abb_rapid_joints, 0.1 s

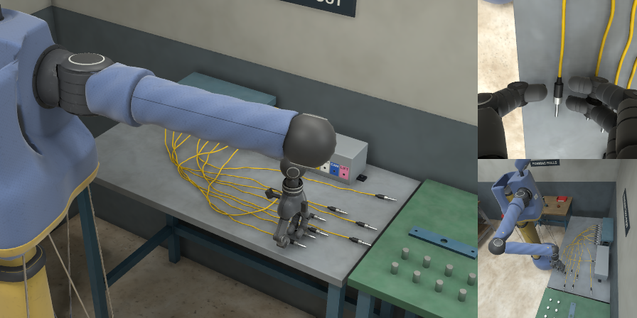R joints 82 93 -115 115 -60 -13 118, 408 -656 17, -1 0 -100, 99 -16 -1, 25, tips 0 -25 159, 15 23 160, -15 23 161. Torso joints 845. Base. Camera -1208 -1220 1414, 76 35 -55, 41 -91 0
MoveAbsJ [82.5,93.0,-115.1,115.2,-60.4,-13.3,118.2], vmax, fine, tool0;
g_MoveTo 25.4;
Set_thumb [0.0,-24.9,159.0];
Set_index [15.2,23.2,160.4];
Set_middle [-15.2,22.8,160.6];
Set_torso [844.6];
Set_base [0.0,0.0,0.0];

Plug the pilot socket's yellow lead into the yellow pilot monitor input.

MoveAbsJ [81.6,92.5,-115.6,114.7,-59.0,-13.6,118.0], vmax, fine, tool0;
g_MoveTo 18.8;
Set_thumb [0.0,-21.9,159.0];
Set_index [15.2,18.2,160.3];
Set_middle [-15.2,18.8,160.6];
Set_base [0.1,0.0,0.0];
